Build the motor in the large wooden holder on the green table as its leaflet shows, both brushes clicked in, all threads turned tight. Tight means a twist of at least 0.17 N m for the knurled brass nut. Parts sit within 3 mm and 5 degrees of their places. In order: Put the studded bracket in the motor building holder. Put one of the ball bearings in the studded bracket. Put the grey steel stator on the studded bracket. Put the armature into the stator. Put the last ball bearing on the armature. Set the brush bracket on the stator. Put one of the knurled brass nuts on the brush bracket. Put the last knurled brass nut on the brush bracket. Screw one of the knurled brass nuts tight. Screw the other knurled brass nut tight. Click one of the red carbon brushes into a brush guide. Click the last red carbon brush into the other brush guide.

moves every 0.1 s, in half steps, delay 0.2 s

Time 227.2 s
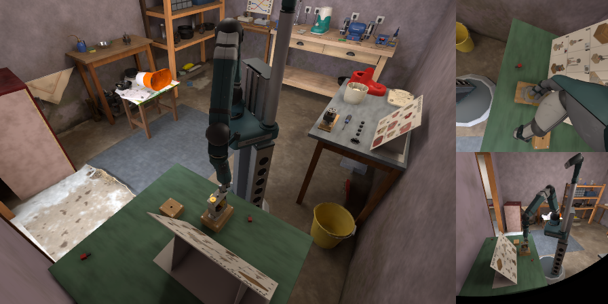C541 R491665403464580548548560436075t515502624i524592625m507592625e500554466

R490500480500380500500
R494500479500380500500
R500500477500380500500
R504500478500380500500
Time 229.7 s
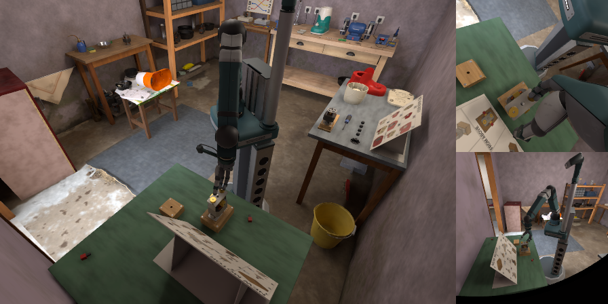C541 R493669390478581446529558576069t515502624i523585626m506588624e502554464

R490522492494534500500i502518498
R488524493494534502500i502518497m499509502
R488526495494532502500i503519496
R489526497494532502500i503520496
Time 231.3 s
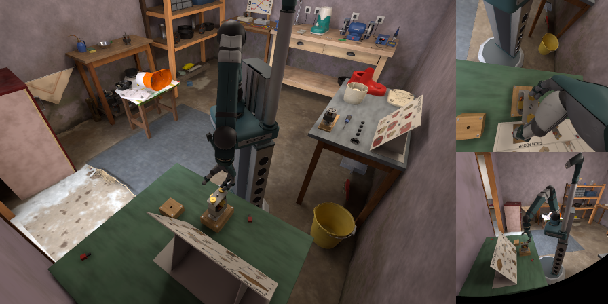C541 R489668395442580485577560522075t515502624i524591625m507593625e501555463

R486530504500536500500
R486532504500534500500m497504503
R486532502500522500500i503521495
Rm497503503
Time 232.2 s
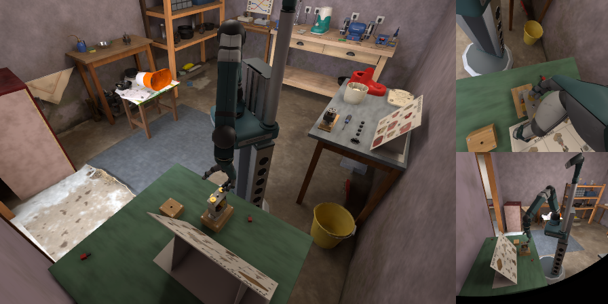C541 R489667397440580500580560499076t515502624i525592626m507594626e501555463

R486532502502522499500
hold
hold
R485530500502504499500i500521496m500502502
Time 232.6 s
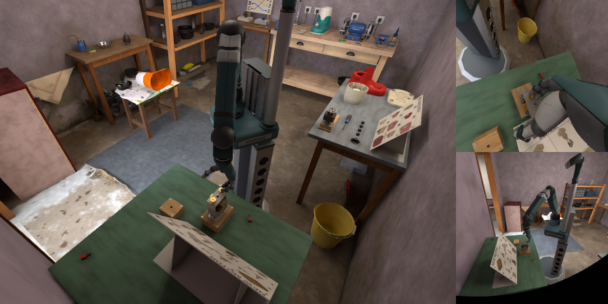C541 R489667398440580508579560489075t515502624i525592625m505592626e501555463

hold
R487528499m500502501
R491520498502502499500i499521495
R493508498m501501500
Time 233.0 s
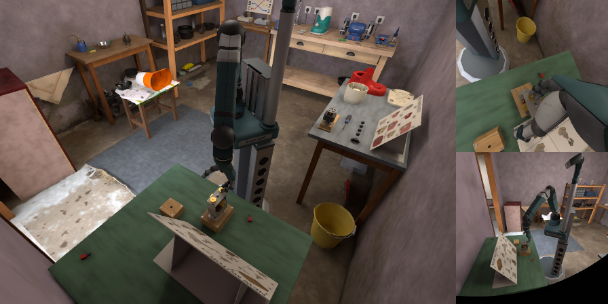C541 R489667398440580508579560488076t515502624i525592625m505593626e501555463

R495498497500500500500i499520495
R497492497500492500500i499518495
R501494489500452500500i499513496m501498499
R505500482500406500500i500505498
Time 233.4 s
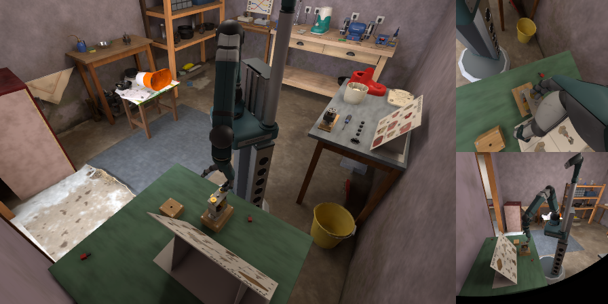C541 R488666398440580507579560491082t515502624i524604623m506594626e501555465

R507504479500382500500i500487503
R507506481500386500500i500483504
R505506488500428500500i500485503
R503504495
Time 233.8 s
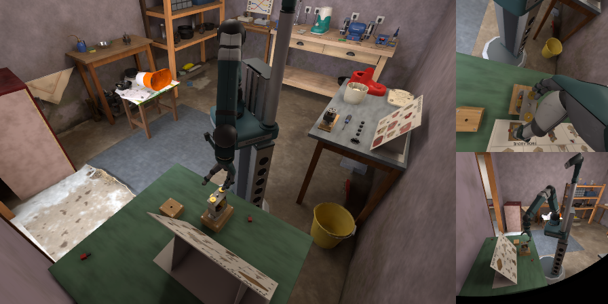C541 R489666392451580465565560547079t515502624i524599624m507592625e502554465

hold
hold
R498512501498500501500
R498520501498498501500
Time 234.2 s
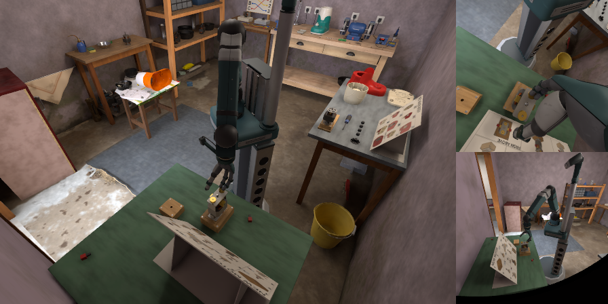C541 R490667391456580460559560554075t515502624i524592625m507592625e502554465

R500520500
R497522497
R495522495i501505500m500503500
R494522493498502501500m500505500
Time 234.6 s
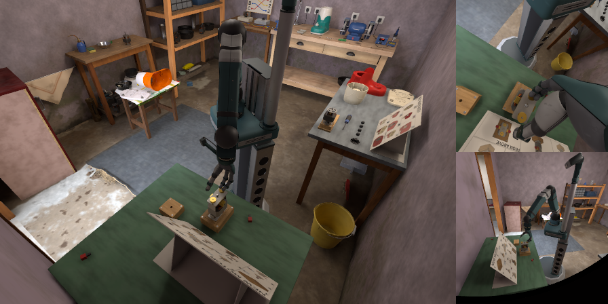C541 R491668392456580459558560555071t515502624i523587625m506588625e502555464

R490522494498514501500i502508500m500506500
R488522495496524501500i502510501m500508501
R487522497496530501500i502511500m500508501
R485522498496532501500i502513500m499509501
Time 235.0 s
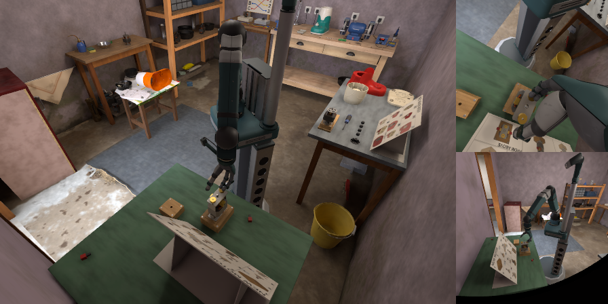C541 R490668392453580464563560550070t515502624i523586625m507588624e502555463

R485524498498534501500i502514499
R483524498498534501500i503515499m499509501
R484524500496534501500i503516498
R485526500496532501500i503516498
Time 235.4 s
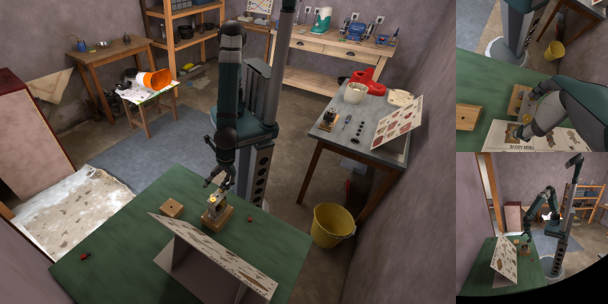C541 R489668393446580474571560536071t515502624i523586626m507590624e502555463

R485526500498520501500i504517497m498507502
R487526497498510501500i504518497
Ri504519496m498506503
Ri504519496m497506503
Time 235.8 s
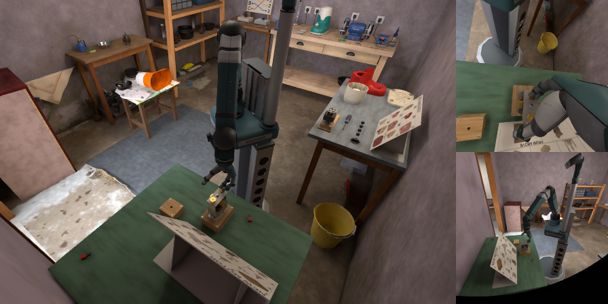C541 R489668394442580483576560523073t515502624i523587626m508593624e501555463

Ri504520496
R487526499500514500500i504520496m497506503
R486526502500526500500i504521496m497506504
R488526501500522500500
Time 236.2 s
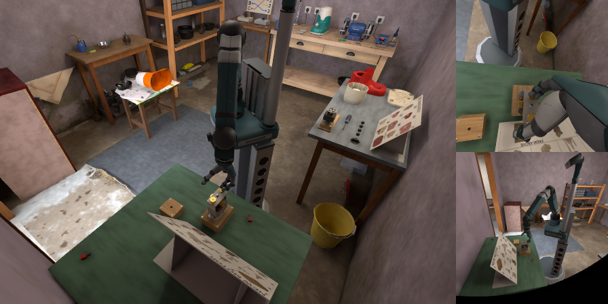C541 R488668395442580485577560520073t515502624i523589626m507592624e501555463

Ri504521495m497506503
R489528499i504522495
hold
R491526498m497508502
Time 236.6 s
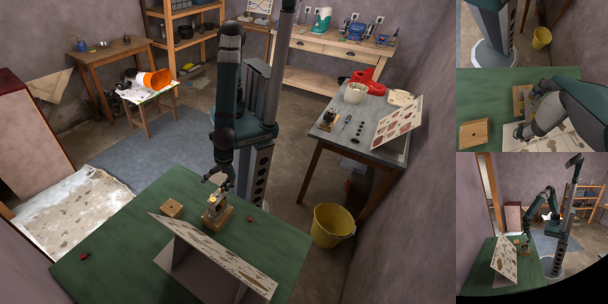C541 R488668395441580490579560513073t515502624i524590625m506591626e501555463

R494516500500500500500i504523495
R496504499
R498496499i504522495m498508501
R499492498500494500500
R504494493500458500500i502514496m500504499
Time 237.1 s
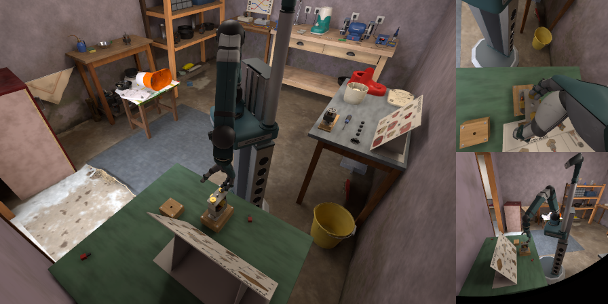C541 R488667395441580489579560514078t515502624i525596625m505594628e501555464

R507498488498418501500i500502499m501497498
R510498485498396501500i497485504m502494498
R512500484500392500500i497482504m502494499
R515504488500394500500
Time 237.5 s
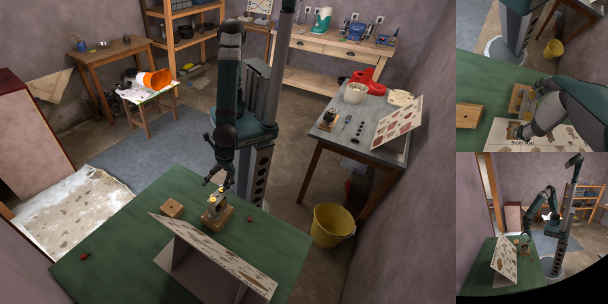C541 R490666392453580462563561549084t515502624i526606623m505595626e502554466

R516508491500402500500i499494501
R511506495500436500500
hold
R500500500500496500500
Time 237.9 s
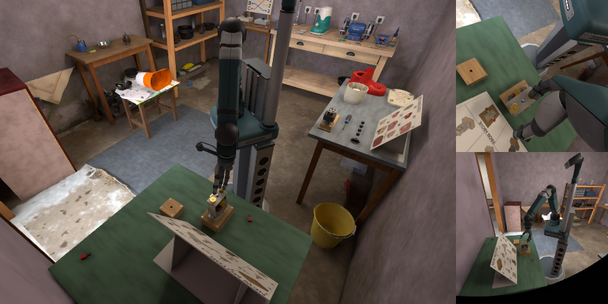C541 R494666389483580442522560577076t515502624i524593625m506592626e502553467

hold
hold
R500512500
R500522500
R500522500
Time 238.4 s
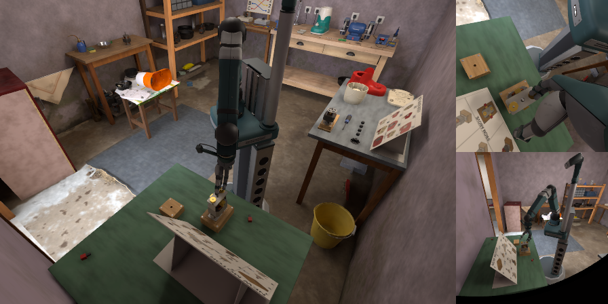C541 R494666389486580441518560578075t515501624i524592625m506592626e502553467

R499524496
R500524492i500505500m500503500
R499524490498502501500i500507500m500505500
R497524490496514501500i500509500m500507500
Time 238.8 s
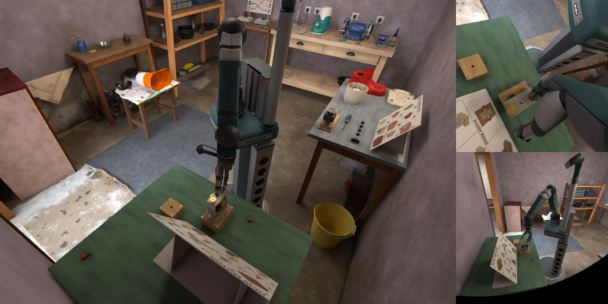C541 R494668390486581442518559578070t515501624i524586625m506587625e502554465

R493524489496524501500i500511500m500508500
R491524490494530502500i500512500m500509500
R491524488494532500500i500514499m500510500
R491524488494532500500i501516499m500510501
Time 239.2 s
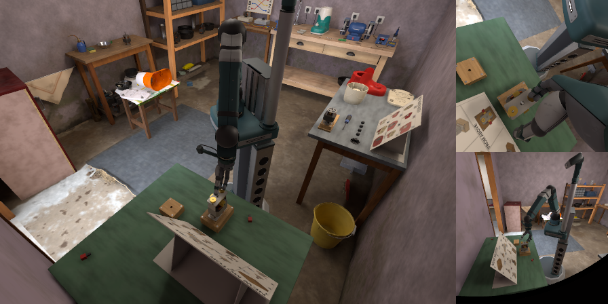C541 R493669390480581445527558577069t515502624i523585625m506587624e502555464

R489524489494532500500i501517498m500510501
R489524491494532500500i502518498m500510502
R488526493494532500500i502518498
R488526495494534500500i502519497
